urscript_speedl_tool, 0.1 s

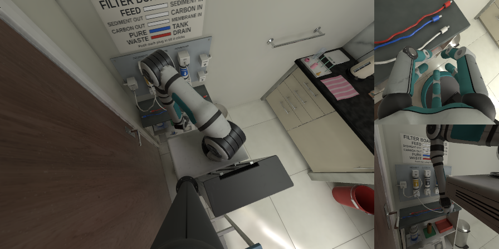R 39 927 448, 32 72 62, 47 44 -76, 41, tips 0 -29 147, 27 -9 147, 17 23 147, -17 23 147, -27 -9 146. Base. Camera 1013, 0 93 36, 100 0 0

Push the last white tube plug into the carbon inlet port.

speedl(in_tool([0.064, 0.027, 0.147, -0.61, 0.30, 0.19]), a=5)
rq_move(188)
set_thumb([0.000, 0.000, 0.000])
set_index([0.000, 0.000, 0.000])
set_middle([0.000, 0.000, 0.000])
set_ring([0.000, 0.000, 0.000])
set_little([0.000, 0.000, 0.000])
set_base([0.000, 0.000, 0.00])
